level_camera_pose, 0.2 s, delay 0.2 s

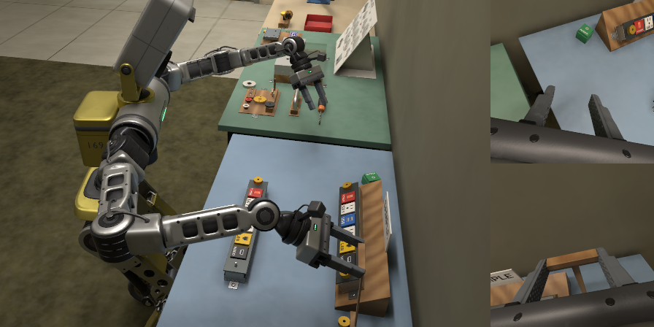R 233 692 648, 91 37 -18, -19 0 -98, 71. L 255 750 1391, 41 77 -49, -76 0 -65, 51. Base. Camera 1747, 1 58 81, 100 -1 0
R558673412591537482481500402071 L564688598541577451424500435051 B500500500

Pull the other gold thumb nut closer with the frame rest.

R545673414591537482481500402050
